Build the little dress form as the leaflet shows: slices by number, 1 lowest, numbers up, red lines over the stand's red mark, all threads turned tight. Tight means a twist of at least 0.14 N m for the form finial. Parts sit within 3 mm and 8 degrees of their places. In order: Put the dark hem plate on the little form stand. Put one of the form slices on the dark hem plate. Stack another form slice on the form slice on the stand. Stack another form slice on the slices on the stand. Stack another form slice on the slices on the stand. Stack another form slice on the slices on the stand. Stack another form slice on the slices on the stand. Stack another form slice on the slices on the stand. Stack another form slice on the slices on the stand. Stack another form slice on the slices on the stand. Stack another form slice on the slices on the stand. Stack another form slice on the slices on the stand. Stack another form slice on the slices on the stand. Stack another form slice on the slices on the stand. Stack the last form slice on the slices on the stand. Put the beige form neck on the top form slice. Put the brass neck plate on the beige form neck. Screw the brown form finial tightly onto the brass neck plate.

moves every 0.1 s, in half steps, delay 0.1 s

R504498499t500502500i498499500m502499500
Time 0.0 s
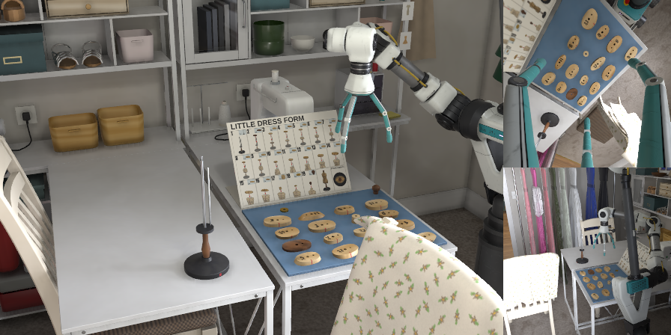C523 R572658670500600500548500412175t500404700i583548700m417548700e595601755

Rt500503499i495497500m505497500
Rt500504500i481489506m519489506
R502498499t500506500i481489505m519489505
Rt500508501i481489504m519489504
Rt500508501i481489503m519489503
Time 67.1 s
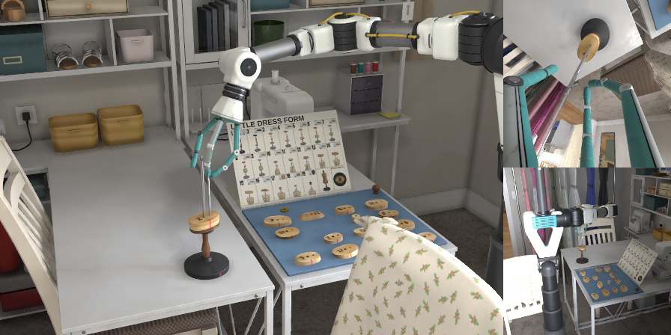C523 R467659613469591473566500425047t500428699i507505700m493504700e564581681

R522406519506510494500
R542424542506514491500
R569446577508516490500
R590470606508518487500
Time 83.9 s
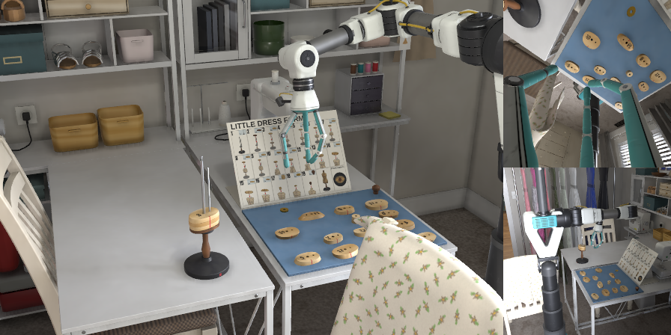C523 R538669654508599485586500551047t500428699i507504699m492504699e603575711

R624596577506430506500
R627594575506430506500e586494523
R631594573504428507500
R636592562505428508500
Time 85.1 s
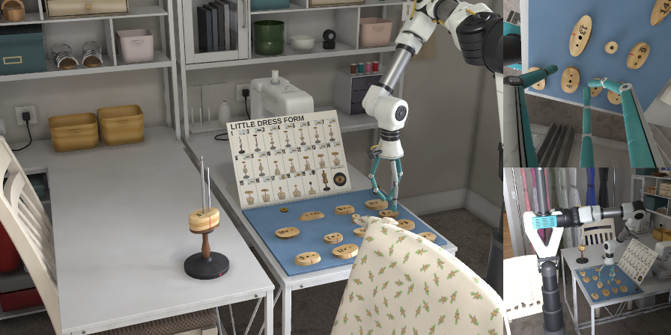C523 R603713680502600500486500599047t500428699i507504699m492504699e634566717

R544556498499466503500e433518496
R519536497498480501500
hold
hold
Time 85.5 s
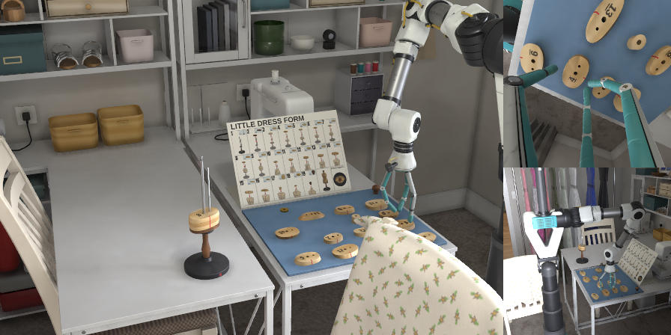C523 R610722680500600500467500594047t500428699i507504699m492504699e627568716

hold
hold
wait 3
R499500496
hold
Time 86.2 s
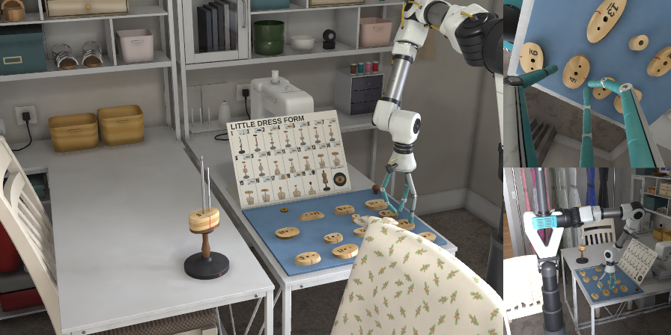C523 R610722680500600499466500594047t500428699i507504699m492504699e625569716

hold
hold
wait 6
R499510496
R499522496
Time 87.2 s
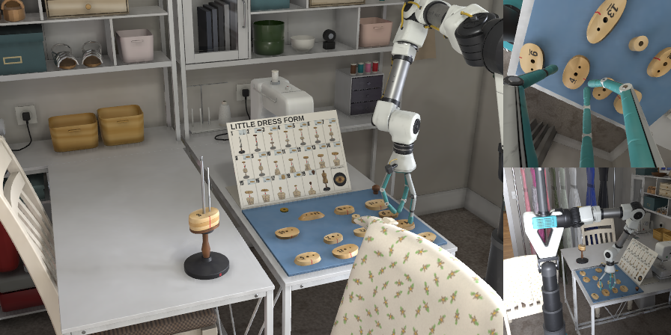C523 R610722680500600499466500594047t500428699i507504699m492504699e625569716

R498534494e443530489
R499538496502502499500e435530488
R501534494e440526489
R502526496e458524491
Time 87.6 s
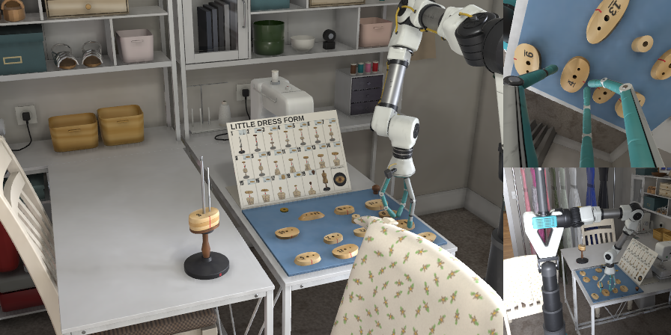C523 R609727679500600500467500594047t500428699i507504699m492504699e619572715

R502514496e475516495
Re486506497
hold
hold
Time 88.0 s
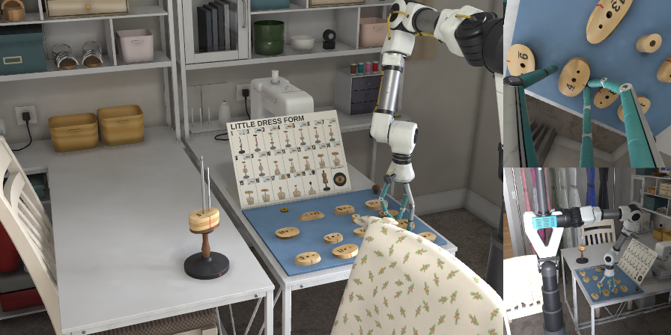C523 R609730679500600500467500594047t500428699i507504699m492504699e614575714

hold
Rt500503500i498499500m502499500
Rt500505500i496498500m504498500
Rt500505500i496498500m504498500
Rt500505500i496498500m504498500
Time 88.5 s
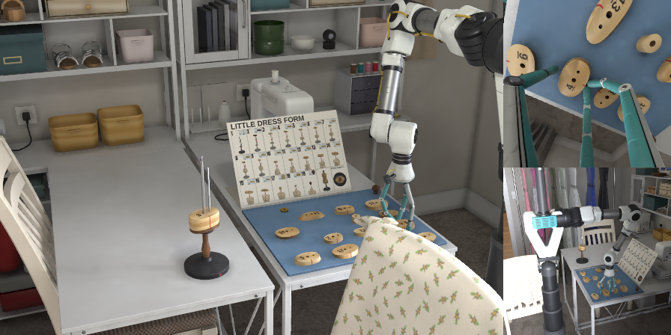C523 R609730679500600500467500594044t500430699i506504699m493504699e613575714

Rt500505500i497498500
Rt500505500
Rt500505500
Rt500502500i496498498m504498498
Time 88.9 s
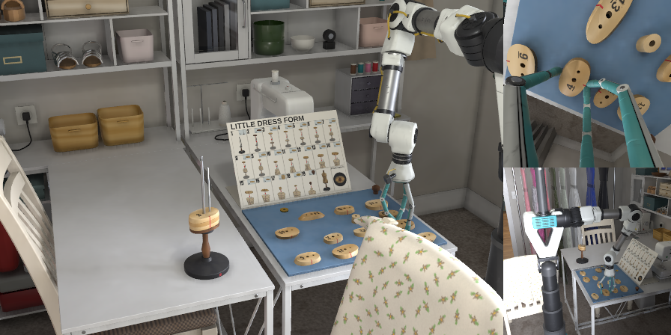C523 R609730679500600500467500594037t500438699i505503700m495503700e614575714

Rt500506500i491495496m509495496
Rt500509500i487493494m513493494
hold
Rt500509500i487493495m513493495
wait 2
R503484498
R502468499
R499450498501508502500
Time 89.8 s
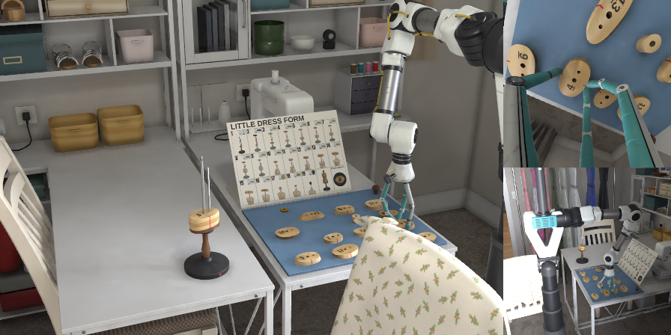C523 R609730679500600500467500594034t500439699i504502700m495502700e614575714

R491440494501518502500
R462428489500536500500
R427420483500550500500
R388416475500562500500
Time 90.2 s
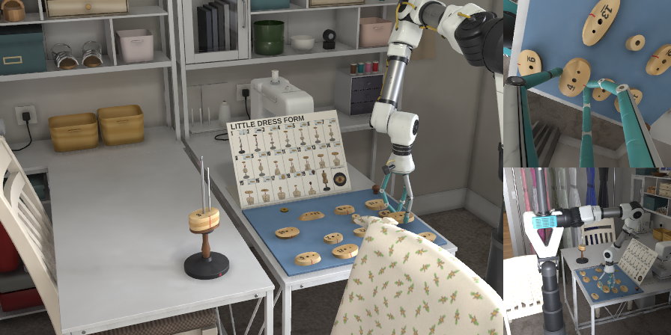C523 R608723679500600501472499596034t500439699i504502700m495502700e621568715

R363414470500568500500e516492502
R353414462498572501500e500506500
R350412457498574501500e487522499
R354410447498574501500
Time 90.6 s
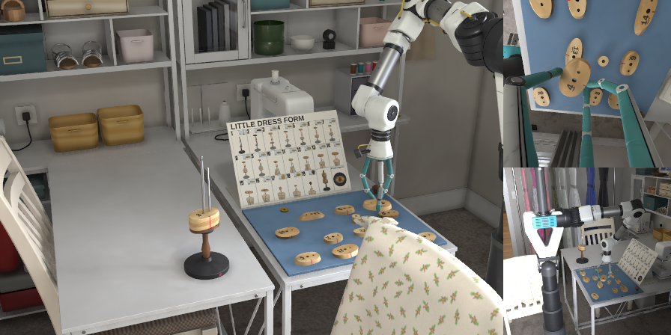C523 R588708675500600501511499599034t500439699i504502700m495502700e625565716

R357406438500574500500
R362404430500574500500
R369400423500574500500
R374398417500574500500
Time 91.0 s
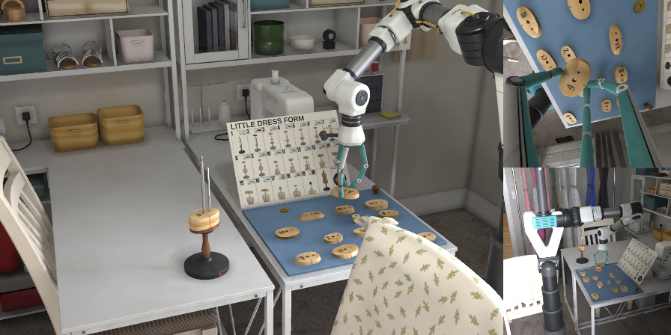C523 R564694666500600500550500587034t500439699i504502700m495502700e618570715

R378398412500574500500
R381398408501574502500
R382398407501572502500
R385396408501572502500
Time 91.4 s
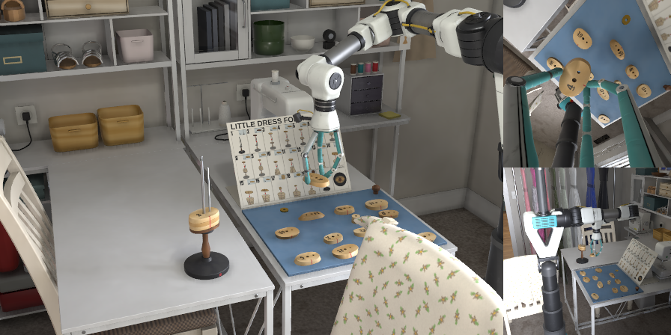C523 R544678653500600500580500559034t500439699i504502700m495502700e604575711

R385396408500572500500
R385396408500574500500e386512431
R382398407500574500500e384502420
R380404407501574502500
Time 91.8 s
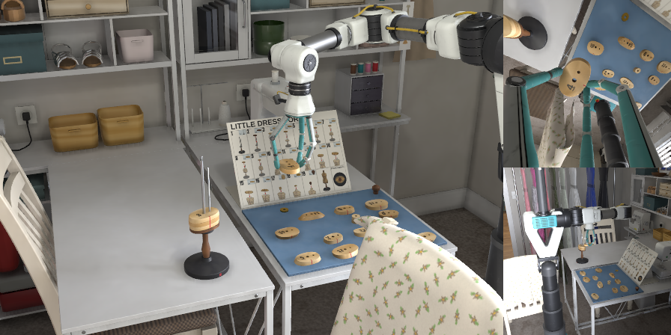C523 R525662639500600500597500523034t500439699i504502700m495502700e586579702

R374410405501574502500
R370424406501576502500
R364436405500576500500
R360454405501576502500
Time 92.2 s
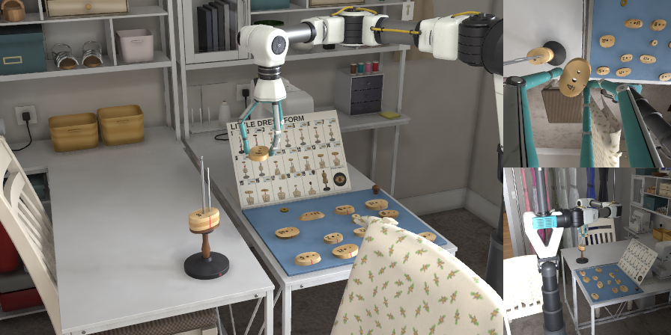C523 R504648624501600500598499482034t500439699i504502700m495502700e567578686

R356466407501574502500
R363482415501570502500
R378490426501562502500
R406496444502548503500
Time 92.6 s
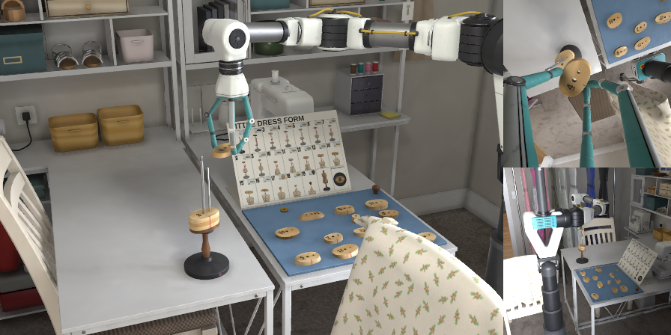C523 R481642609502600500583498444034t500439699i504502700m495502700e551577663

R434498462502532503500
R465500480501518504500
hold
R496498498
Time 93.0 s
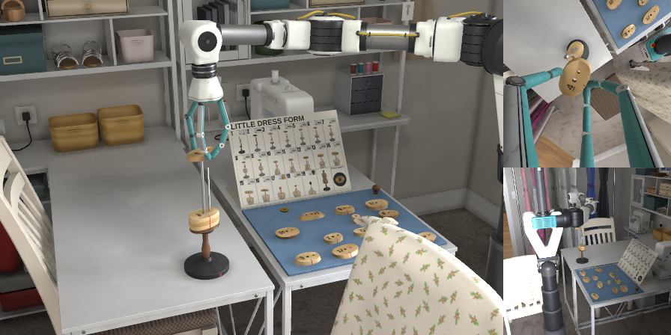C523 R468642602502600500568499427034t500439699i504502700m495502700e545575646

hold
R502498499501500502500
hold
hold
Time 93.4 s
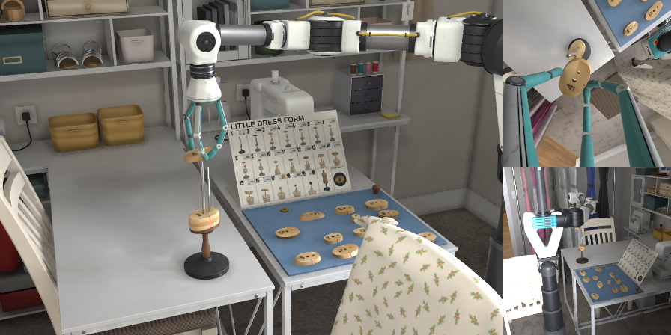C523 R467642601501600500567499426034t500439699i504502700m495502700e545575645

hold
hold
R506496498
R507494500
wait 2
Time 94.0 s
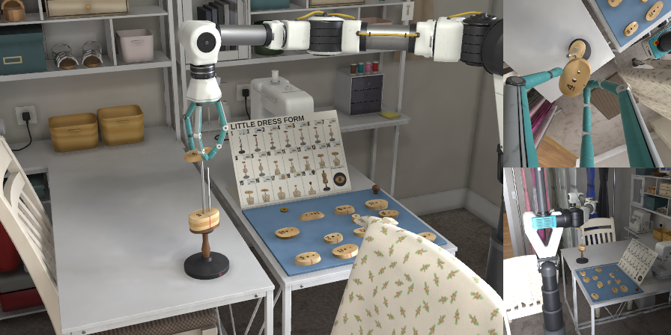C523 R467642602500600500567500426034t500439699i504502700m495502700e545575646

hold
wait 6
R504500517t500509500
R503502534501502502500t500510500i487493494m514493494
R503504556501502504500
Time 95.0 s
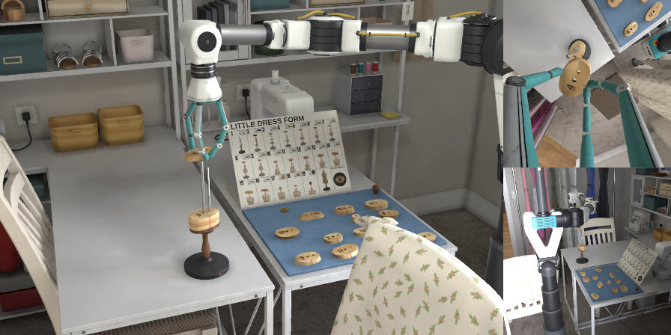C523 R467642602500600500567500426034t500439699i504502700m495502700e545575646

R501506564
R500512552
R502520532
R503522512
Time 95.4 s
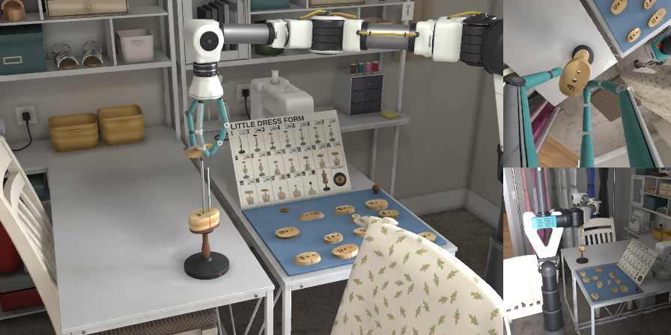C523 R467643610499600500566501425034t500439699i504502700m495502700e547576653

R504518502
R504514499
R504514499
R504516499
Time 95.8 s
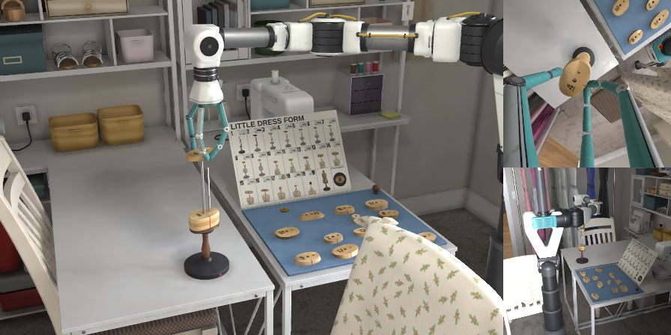C523 R466647613499600500567501425034t500439699i504502700m495502700e548578654

R503516498
R503512498
hold
hold
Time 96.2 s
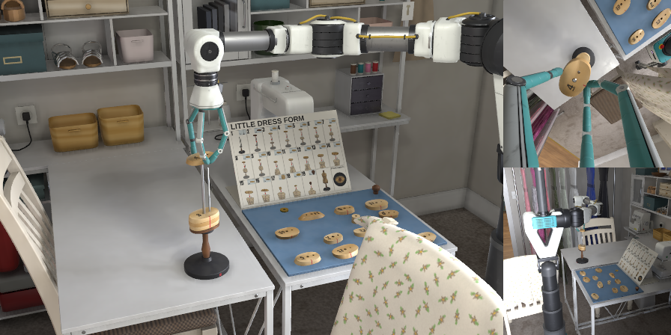C523 R466650613498600500566501425034t500439699i504502700m495502700e548579654

hold
hold
R504510499
R504526499
R504536499
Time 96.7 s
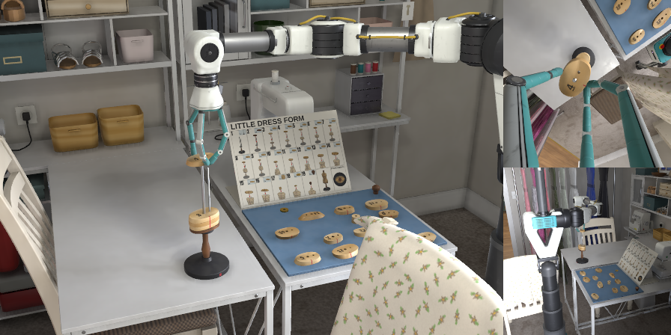C523 R466651613498600500566501425034t500439699i504502700m495502700e548579654

R503540498
R503542498
R503548498499500503500
R504550499495500508500
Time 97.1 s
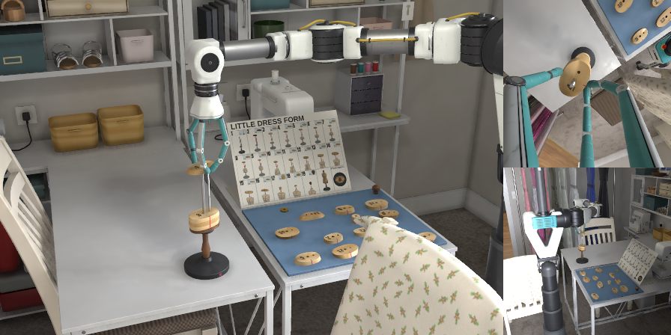C523 R466657613499600500566501425034t500439699i504502700m495502700e548582654

R508554502490500514500
R509556503483500518500
R510560505481500522500
R510562505479500523500
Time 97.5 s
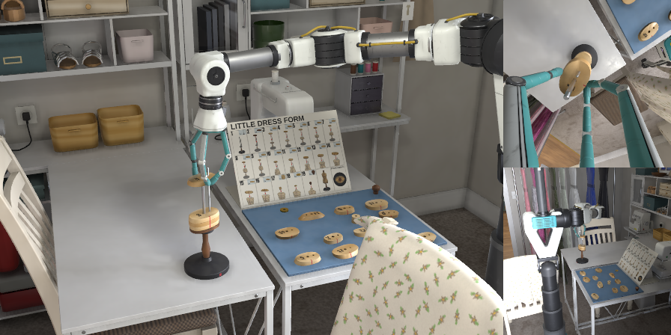C523 R466665613494600497566502425034t500439699i504502700m496502700e550587659

R509562503479500523500
R509558503481500519500
R508554502485500514500
R507556500
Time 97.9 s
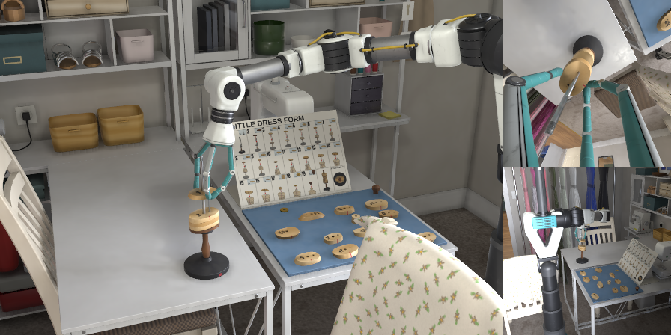C523 R467675613482598487566502425034t500439699i504502700m496502700e557593669

R504560499496500505500
R503554498
R503540498
R503522498
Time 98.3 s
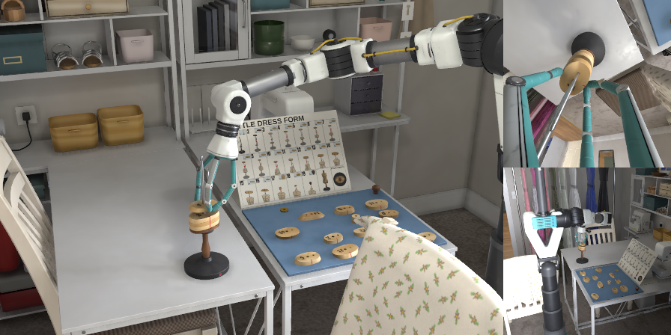C523 R467685613478596482566501425034t500439699i504502700m495502700e559598671

hold
hold
hold
Rt500492499i502502499m498502499
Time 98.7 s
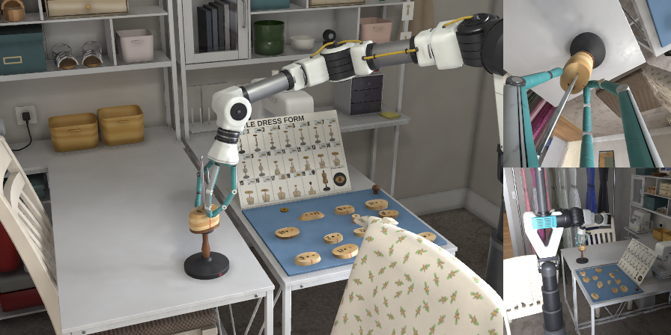C523 R467689613477596482566501425034t500439699i504502700m495502700e559599670

hold
Rt500492499i503502500m498502500
Rt500496500
Rt500500501m499501500
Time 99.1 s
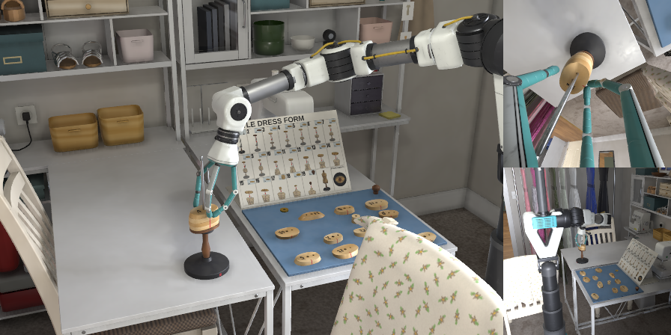C523 R467689613477596482566501425044t500430698i507504699m493504700e559599670

Rt500501501
Rt500500501
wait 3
R503478498t500501500
R505456497e499480506
R505420497e498464511
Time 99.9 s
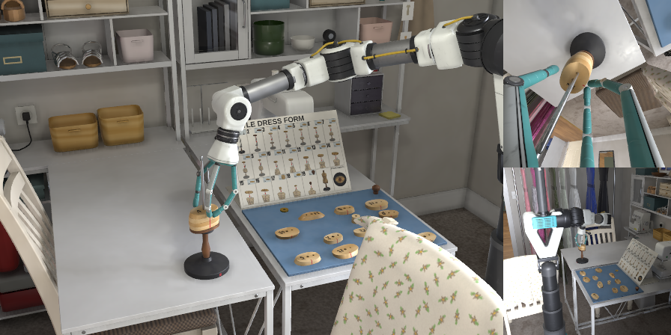C523 R467689613477596482566501425045t500430699i507504699m492504699e559599670

R505388497
R503358498499500498500
R503342498
R504344499
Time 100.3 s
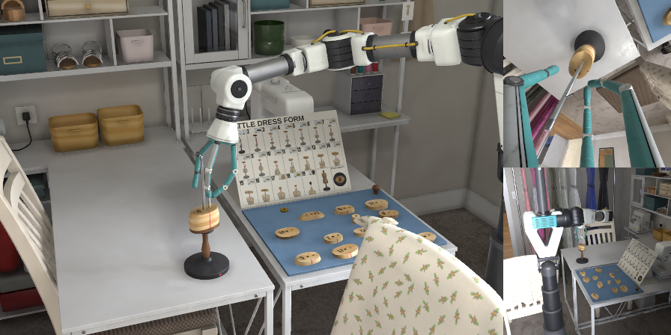C523 R467671613477596481566501425045t500431699i507504699m492504699e559592673

R506356498499500498500
R511372498501502497500
R521390499502504496500
R552416500504506495500
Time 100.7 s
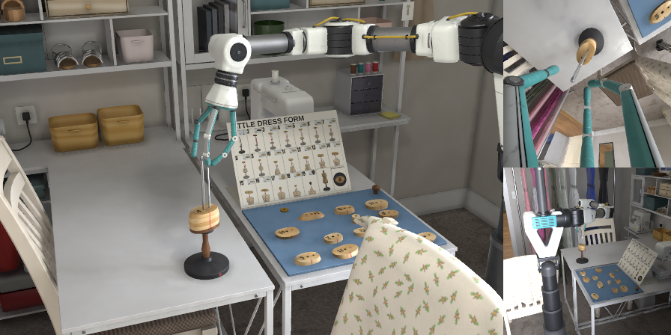C523 R467648613478596481566500425045t500431699i507504699m492504699e559584675

R587442501506506494500
R624468503506508491500
R649488506506510491500
R658520505507510488500
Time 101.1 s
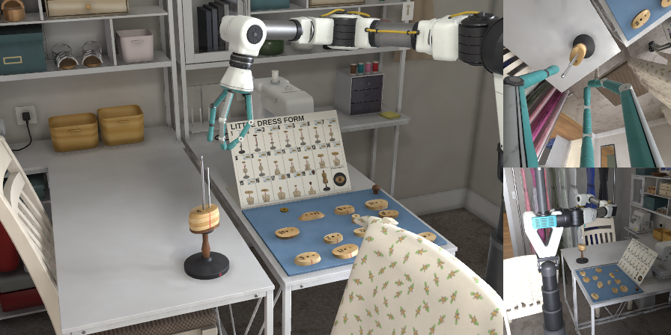C523 R481640613480597485563500422045t500431699i507504699m492504699e562579680

R655552504507512488500
R640586502507512488500e547508546
R620614501507512488500
R601634501507510488500
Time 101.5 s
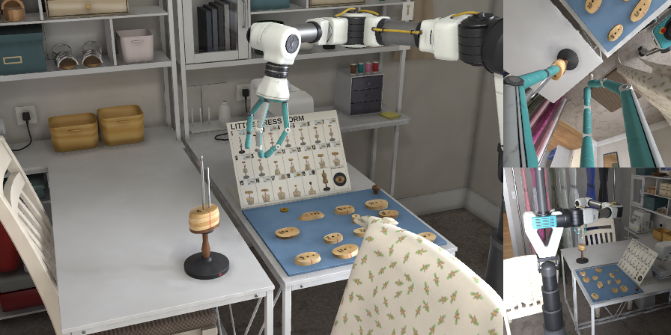C523 R502646615484598489558501419045t500431699i507504699m492504699e571580690

R587644501506510487500
R577652500504510488500
R572654501505510490500
R569656500505510490500
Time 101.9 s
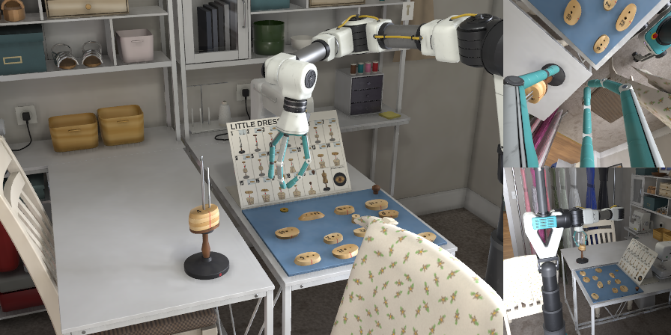C523 R518672615490599494552500415045t500431699i507504699m492504699e574584693

R569654500506510491500
R569656500506510491500
R566654502505510492500e493550478
R558646501505510492500e490550473
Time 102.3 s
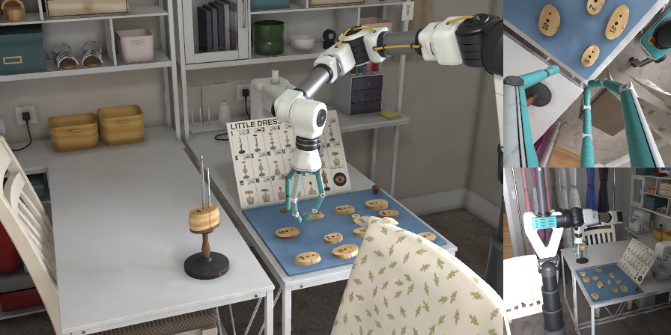C523 R529697616495600498548500412045t500431699i507504699m492504699e574592690

R548632500503508493500
R532606498503506493500
R521578499502504496500
R509542499
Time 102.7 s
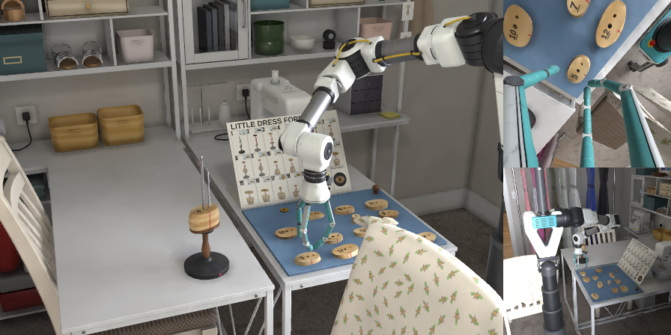C523 R537718616499600500544500410045t500431699i507504699m492504699e572600686

hold
R503504501
hold
hold
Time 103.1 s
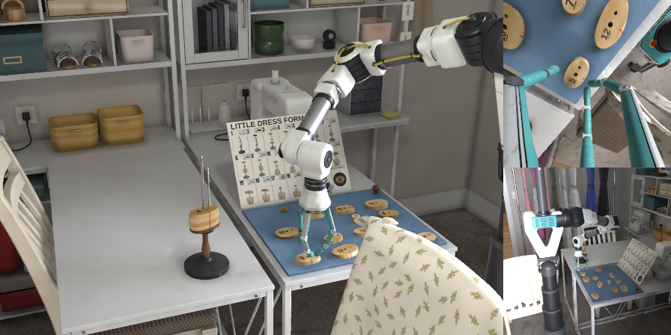C523 R537722616500600500543500410045t500431699i507504699m492504699e571603684

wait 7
R502508499
R503522501
R503534501
R503538501
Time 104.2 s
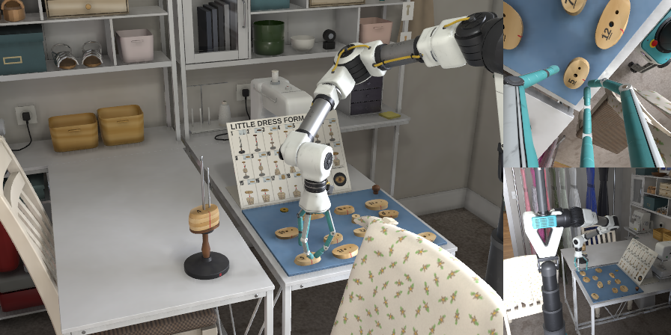C523 R537724616500600500543500410045t500431699i507504699m492504699e571603684

R502532499
R502524499
hold
hold
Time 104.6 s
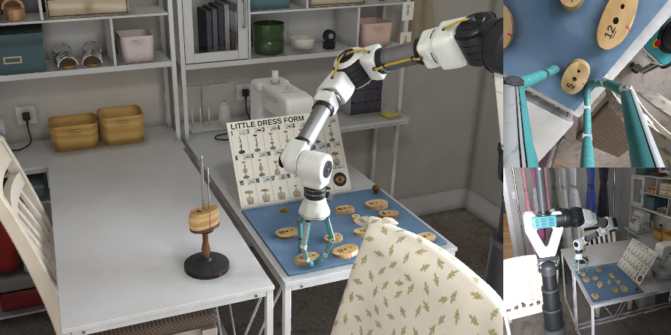C523 R537730617500600500543500410045t500431699i507504699m492504699e571606682

R503500498
hold
hold
Ri502501500
hold
Ri503502501
R502498499i500501501m500500501
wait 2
R502500499
Ri499500500
Ri498500500m500501500
Rt500506500i495497500m505497500
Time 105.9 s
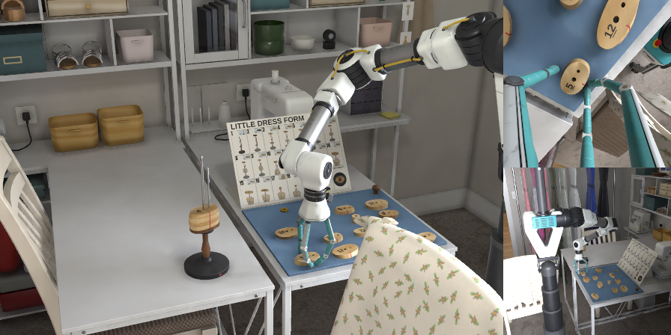C523 R537730616500600500543500410045t500431699i508504700m493504700e571607681

hold
Rt500506500i494497499
R500500500500500500500t500506500i495498499
Rt500506500
